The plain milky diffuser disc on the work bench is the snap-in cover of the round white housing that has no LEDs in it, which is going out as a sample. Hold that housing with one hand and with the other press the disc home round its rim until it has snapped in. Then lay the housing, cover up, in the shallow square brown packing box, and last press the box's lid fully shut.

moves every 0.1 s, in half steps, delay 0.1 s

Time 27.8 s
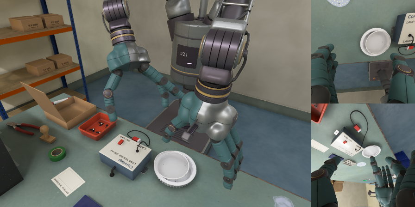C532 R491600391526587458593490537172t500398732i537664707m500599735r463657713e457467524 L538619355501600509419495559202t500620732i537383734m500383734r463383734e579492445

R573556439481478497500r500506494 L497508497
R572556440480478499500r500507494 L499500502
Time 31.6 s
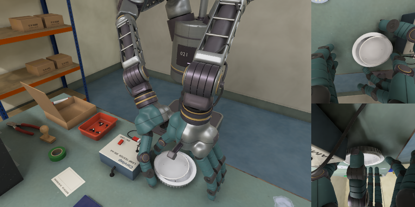C532 R521640364541576451578498563172t500398732i537664707m500599735r463664707e471524507 L531637359500600508420495559202t500620732i537383734m500383734r463383734e574504445

R502494501
hold
hold
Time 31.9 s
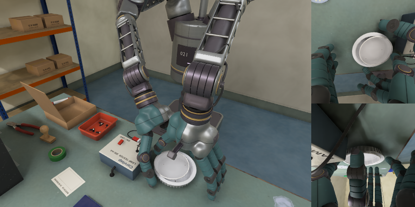C532 R521640363541576451578498563172t500398732i537664707m500599735r463664707e472524507 L531637359500600508420495559202t500620732i537383734m500383734r463383734e574504445

Lt500499500
hold
Rt500503500i500502498m500495500r500503497 Lt500499501
Rt500509502m500489502
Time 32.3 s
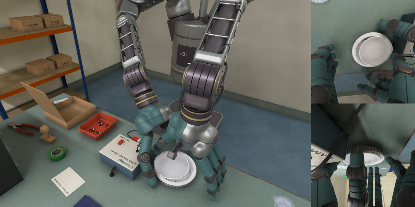C532 R521640363541576451578498563172t500398732i537664707m500599735r463664707e472524506 L531637359500600508420495559202t500620731i537383734m500383734r463383734e574504445

Rm500489502r500503497
Rt500508501i500499500m500489501r500503497
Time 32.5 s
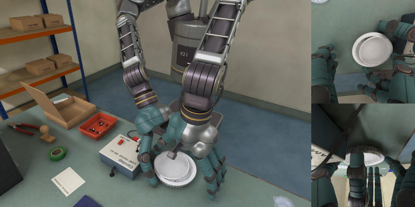C532 R521640363541576451578498563161t500403733i537665705m500592736r463666705e472524506 L531637359500600508420495559202t500620732i537383734m500383734r463383734e574504445

Rt500505500i500499500m500489501 Lt500498500
Rt500504500i500499501m500489501
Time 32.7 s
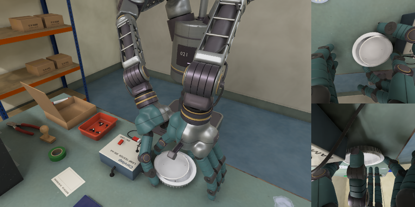C532 R522640364541576451578498563152t500407734i537664706m500587736r463668703e472524506 L531637359500600508420495559202t500620732i537383734m500383734r463383734e574504445

Rt500505500m500489501
Rt500506500
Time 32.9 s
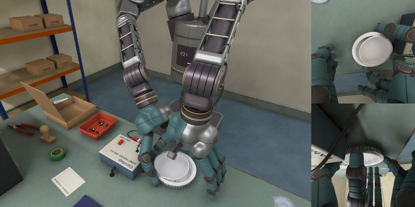C532 R522640364541576451578498563150t500407734i537665705m500585737r463669702e472524506 L531637359500600508419495559202t500619732i537383734m500383734r463383734e574504445

Rt500507501
Rt500509501
Rt500511501
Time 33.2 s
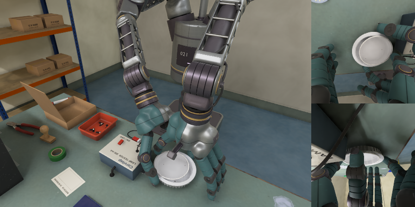C532 R521640363541576450578499563149t500409733i537664706m500586737r463669702e472524506 L531637359500600508419495559202t500620731i537383734m500383734r463383734e574504445

Lt500499501
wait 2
L502496504t500498501
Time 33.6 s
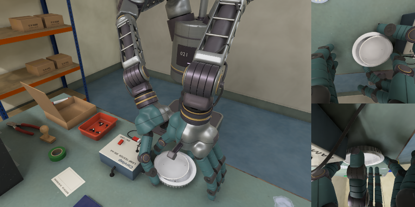C532 R521640363541576451578499563148t500410733i537664706m500587736r463669702e472524506 L531637359500600508420495559202t500620732i537383734m500383734r463383734e574504445

L506498502
L510498501
L514498499
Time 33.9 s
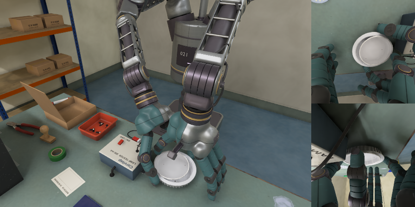C532 R521640363541576451578499563148t500410733i537664706m500587736r463669702e472524506 L531637359500600508420495559202t500620732i537383734m500383734r463383734e574504445

L514498499
L510498501t500497501
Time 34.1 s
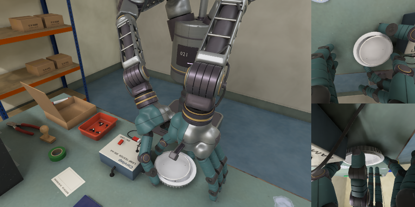C532 R521640363541576451578499563148t500410733i537664706m500587736r463669702e472524506 L532637358500600508420495559202t500620732i537383734m500383734r463383734e575504445

L506498502
hold
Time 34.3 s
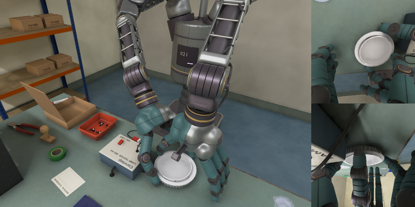C532 R521640363541576451578499563148t500410733i537664706m500587736r463669702e472524506 L533637358500600509419495559202t500620732i537383734m500383734r463383734e575504445

hold
hold
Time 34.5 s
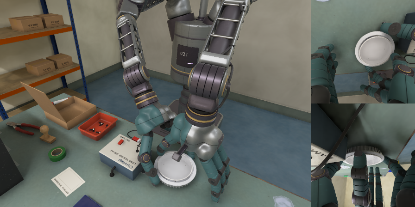C532 R521640363541576451578499563148t500410733i537664706m500587736r463669702e472524506 L533637358500600509419495559202t500620732i537383734m500383734r463383734e576505445

L502498501
L503498500
L505498497
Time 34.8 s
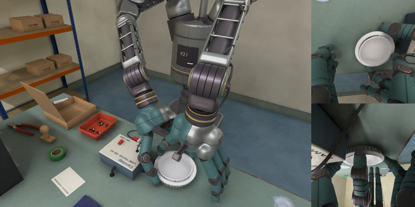C532 R521640363541576451578499563148t500410733i537664706m500587736r463669702e472524506 L533637358500600509419495559202t500620732i537383734m500383734r463383734e576505445

L505498497
L503496500t500496502
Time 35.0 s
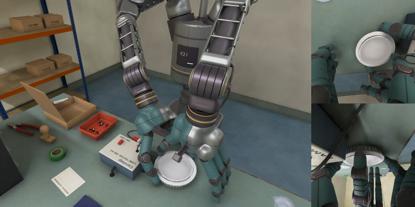C532 R522640363541576451578499563148t500410733i537664706m500587736r463669702e472524506 L534637357500600509420495559202t500620732i537383734m500383734r463383734e576506445

L500490503t500498501
L499484504
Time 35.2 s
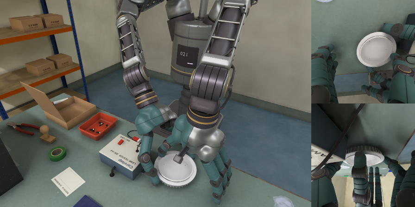C532 R522640363541576451578499563148t500410733i537664706m500587736r463669702e472524506 L534638357500600509420495559202t500619732i537383734m500383734r463383734e576507445

L503480500
L525478479494500498500t500501500
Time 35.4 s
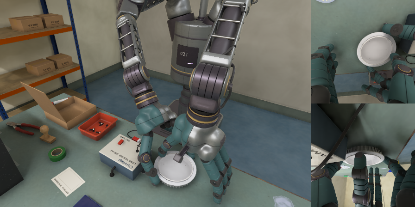C532 R521640363541576451578499563148t500410733i537664706m500587736r463669702e472524506 L534637356500600508420495559202t500618733i537383734m500383734r463383734e576506445

L549480458488502498500t500501499
L560486448486502498500
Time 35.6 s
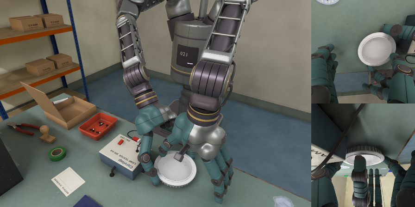C532 R521640364541576451578499563148t500410733i537664706m500587736r463669702e472524506 L536635355501600507419497559202t500618733i537383735m500383735r463383735e576505445

L552492455487500500500
L530496473t500501500
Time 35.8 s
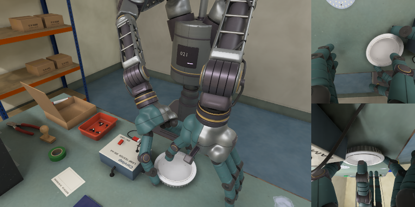C532 R521640363541576451578499563148t500410733i537664706m500587736r463669702e472524507 L542634349502600502420500560202t500618732i537383735m500383735r463383735e579503444

L511494493496500499500
hold
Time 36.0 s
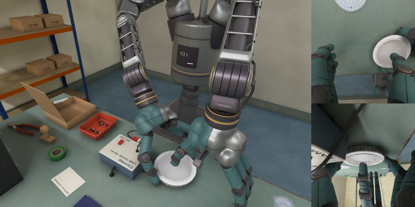C532 R521640363541577451578499563148t500410733i537664706m500587736r463669702e472524507 L546634345501600500420501560202t500619732i537383735m500383735r463383735e581504443

R499494504
hold
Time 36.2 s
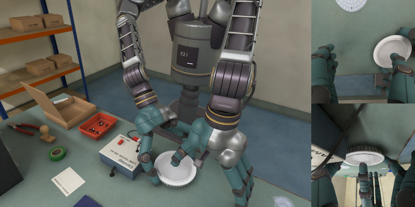C532 R521640363541576451578499563148t500410733i537664706m500587736r463669702e472524507 L546634345502600499420502560202t500620732i537383735m500383735r463383735e581503443

hold
R500494503 L498512506497500497500
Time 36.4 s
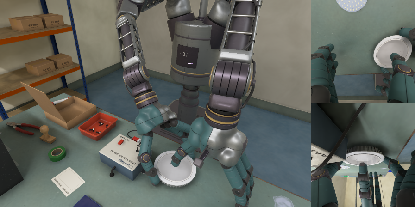C532 R521640364541576451578499563148t500410733i537664706m500587736r463669702e472524507 L546634344502600499420502560202t500620732i537383735m500383735r463383735e581503443

L496530507495500496500
L497542510495500493500
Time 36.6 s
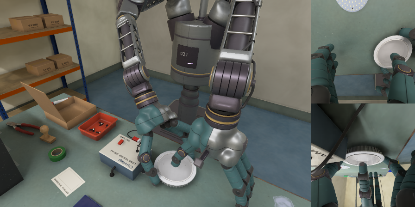C532 R521640364541576451578499563148t500410733i537664706m500587736r463669702e472524507 L546635344502600498420503560202t500620732i537383735m500383735r463383735e580503443

L499550510494498492500
R502496501 L497550510493498489500
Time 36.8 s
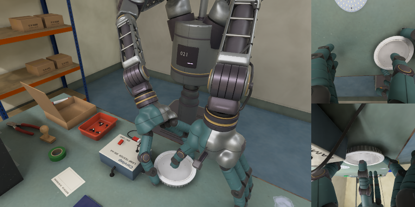C532 R521640364541576451578499563149t500410733i537664706m500587736r463669702e472524506 L546636344502600498420503560202t500621731i537383735m500383735r463383735e580505443

L497544510t500498501
L497518510492498485500
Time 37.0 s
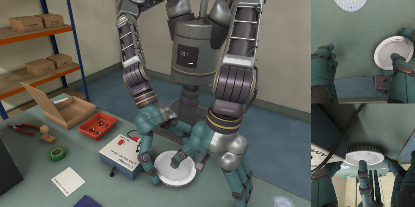C532 R521640364541577451578499563149t500410733i537664706m500587736r463669702e472524506 L546637344499600500420499560202t500621731i537383735m500383735r463383735e582508443

L497494513493498486500t500497501e476484506
L493480515495498488500t500497501e479474506
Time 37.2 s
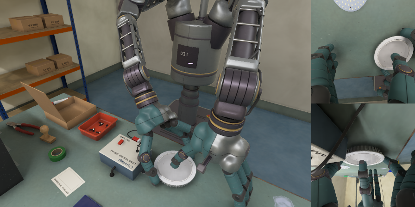C532 R521640364541577451578499563149t500410733i537664706m500587736r463669702e472524506 L546637344497600501420497560202t500621731i537383735m500383735r463383735e583509443

L485472521t500498501e477466509
L464474540
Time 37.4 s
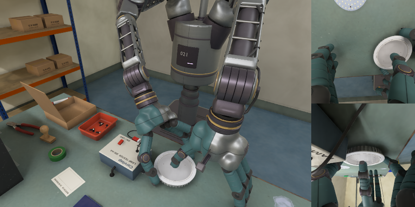C532 R521640364541577451578499563148t500411733i537664706m500587736r463669702e472524507 L545636345499600501420499560202t500619732i537383735m500383735r463383735e583506443

R501500508 L451492561t500501500
R502494504 L463512544495500496500
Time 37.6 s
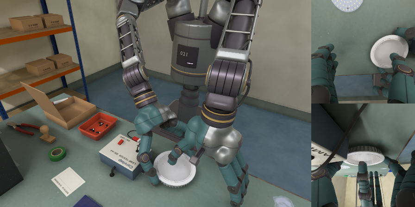C532 R521640363541577451578499563148t500411733i537664706m500587736r463669702e472524507 L542634348501600499420501559202t500618732i537383735m500383735r463383735e580499443

L488530521497502495500
L499546507496502492500
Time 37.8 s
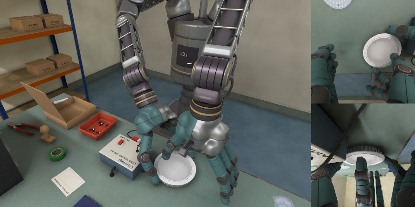C532 R521640364541576451578499563148t500411733i537664706m500587736r463669702e472524507 L537635353503600497419504559202t500619732i537383735m500383735r463383735e577493445

R502496501500500500500 L498560509495500490500
L498560512492498488500
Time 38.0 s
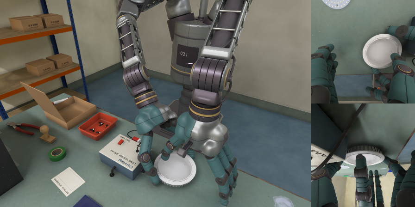C532 R521640364541577451578499563148t500411733i537664706m500587736r463669702e472524507 L537636353502600498420503560202t500621731i537383735m500383735r463383735e578496445

R503496500 L498552512
L497522513490498484500t500496502
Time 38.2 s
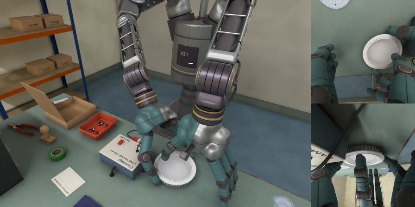C532 R521640364541577451578499563148t500410733i537664706m500587736r463669702e472524506 L538637353498600500420499560202t500622731i537383735m500383735r463383735e580499444

L498494512493498484500t500495502
L501478508492498485500t500496502
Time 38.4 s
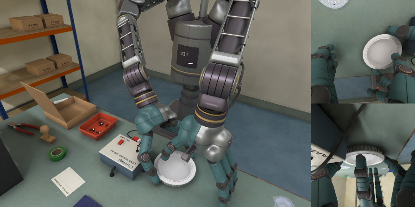C532 R521640364541577451578499563148t500411733i537664706m500587736r463669702e472524506 L538638353496600501420497560202t500621731i537383735m500383735r463383735e581499443

L503468497491500489500
R500494503 L513468463486500498500
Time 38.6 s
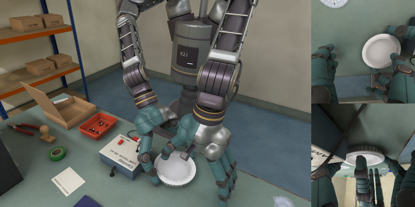C532 R521640364541577451578499563148t500411733i537664706m500588736r463669702e472524507 L537636353499600500420499560202t500619732i537383735m500383735r463383735e580496444

L521474432481500504500t500501500
L531490417478500507500
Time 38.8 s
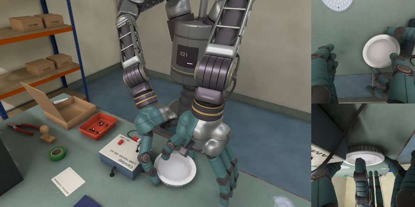C532 R521640364541577451578499563148t500411733i537664706m500587736r463669702e472524506 L538633350499600496420502560202t500618733i537383735m500383735r463383735e580493444

L526502420479500509500t500501499
R499494504 L517520452485498505500t500501499
